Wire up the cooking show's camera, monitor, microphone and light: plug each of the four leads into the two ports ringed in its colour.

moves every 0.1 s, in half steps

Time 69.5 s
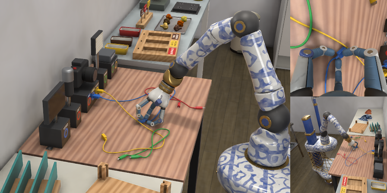C528 R506743662450585482431474567023t500480633i517509632m483509633e588633644

Rt500502500i498499500m503499499
Rt500505500i496498501m505498500
R498502499t500505500
Rt500505500i496498500m505498500
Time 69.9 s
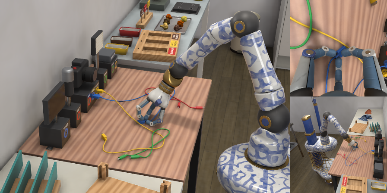C528 R506743662450585482431474568015t500485633i514508633m487508633e588633644

Rt500505500m502499500
Rt500502499i500500499m500500499
Rt500503497i495497496m506496495
R500502500
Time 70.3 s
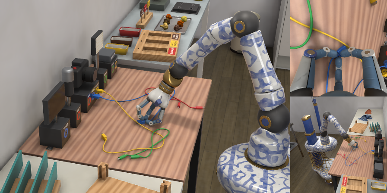C528 R506743662450585482431474568009t500488632i511506631m490506631e588633644

Rt500502498i495497497m506497497
Ri497498499
R500502500i498499500
Rt500502499i498499500m503498498
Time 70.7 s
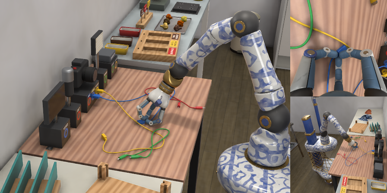C528 R506744662450585482431474568005t500488631i509505629m491505631e588633644

Ri498499500m504498497
Rm504497497
R500502500500500503500t500503498i497499500m505497497
Ri497498500m505496496
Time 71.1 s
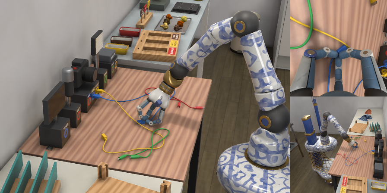C528 R506744662449584482432473568005t500489631i509505629m491505631e588633644

R500502500499500504500t500504497i497498499m506496495
R500500500497500508500t500505497i496498499m507496495
R500500500496500509500t500505496i495498498m508495494
R500498500t500506496i496498499m509494493
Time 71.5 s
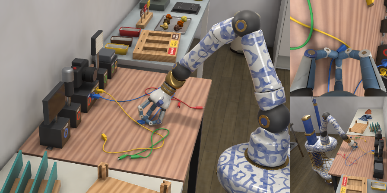C528 R506744661445581481433471568002t500490631i506503629m492505631e590634646

R500496500t500507496i496498499m509493492
R500496500i495498498m510492491
R500496500
Rt500508494i494497497m512491489
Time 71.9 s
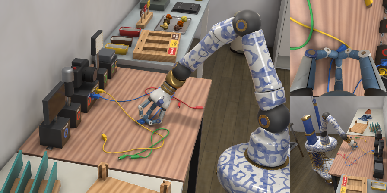C528 R506743661445581481433471568001t500490631i506503629m492505632e590633646

hold
Rt500509493i493497496m513490487
hold
Rt500510492i492496495m514489485
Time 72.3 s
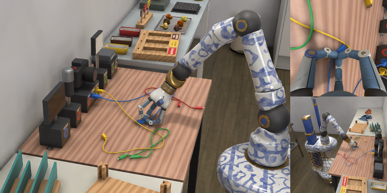C528 R506743661445581481433471568001t500490631i505503629m492505632e590633646

R502498501
R502488501
R500476500
R495464494500504500500i493497496m514488485
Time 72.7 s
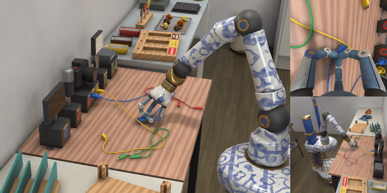C528 R506739661445581481433471569001t500490631i505503629m492505632e591632644

R488456489500506500500
R475454477500510503500
R458458466500514503500t500509494i495498498m512488487
R443470452499518502500t500507495i498500501m510489489
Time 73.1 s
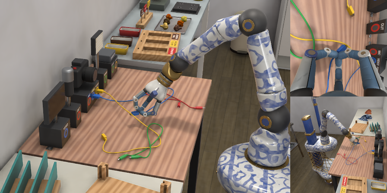C528 R499730656442580486440470574001t500490632i505503630m492504632e593629637

R433480443499520504500t500508495i493496495m511494492
R428488439501524506500
R429494438499526504500t500509494i491495493m513494491
R429496438499528504500t500510493i490494492m514492489
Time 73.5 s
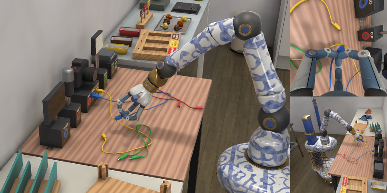C528 R483728643439579496455469584000t500490632i505503630m492504632e586630630

R428496439502528504500t500511492i488493490m516491487
R428496439502528504500t500512492
R426498438501528506500
R428498439501526506500
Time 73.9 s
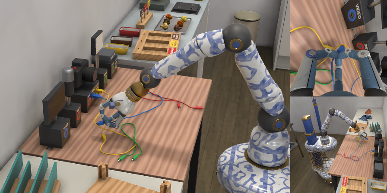C528 R467728631437577509474468591000t500491633i505503631m492504632e575634612

R427500441504524505500
R428504447505520503500
R430510453503516502500
R443518470500510503500
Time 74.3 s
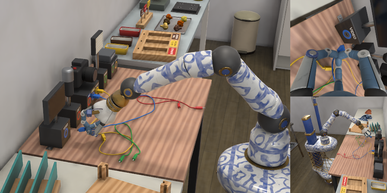C528 R452729620438576519487466593000t500491633i505503631m492504632e564645592

R454524482500506503500
R466524496
R477524501
R489514505
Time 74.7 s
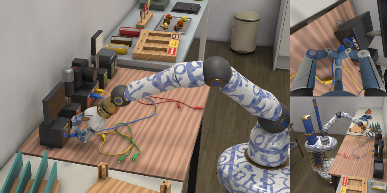C528 R446734619438576521489465593000t500491633i505503631m492504632e558653589

R497504500
hold
hold
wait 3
R502500501509494509500
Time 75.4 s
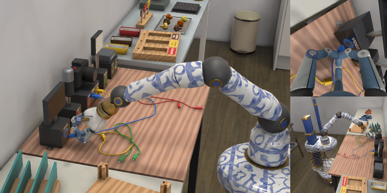C528 R446734619438575520489465593000t500491633i505503631m492504632e557654589

R502502501517490517500
R503502502521488522500
R503502502521486522500
R503502502521486522500
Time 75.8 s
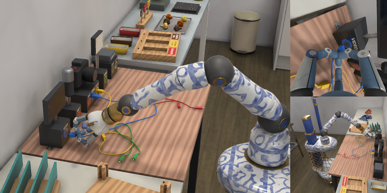C528 R446734619426563524487451586000t500491633i505503631m492504632e559652588

R503502502519488521500
R503500500512494514500
hold
hold
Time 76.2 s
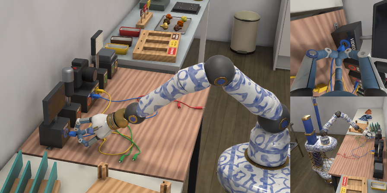C528 R446734619419552525487442580000t500491633i505503631m492504632e560652588

R500500500500500500500
R500500500
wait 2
R511500498
R523500495498500499500
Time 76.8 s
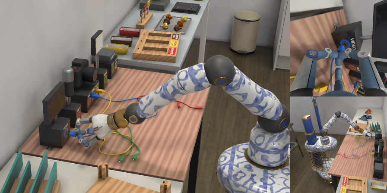C528 R447735619419552525487442580000t500491633i505503631m492504632e560651587

R531500490492502490500
R533502484487506481500
R530502482481508475500
R525502481479510471500
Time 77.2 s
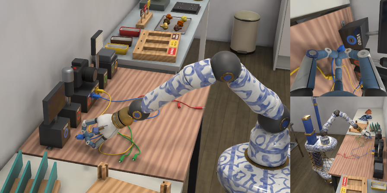C528 R454735616426564523484451586000t500491633i505503631m492504632e564647587

R521504481477510469500
R519508479476508471500
R518518485482506480500
R512526489490504490500
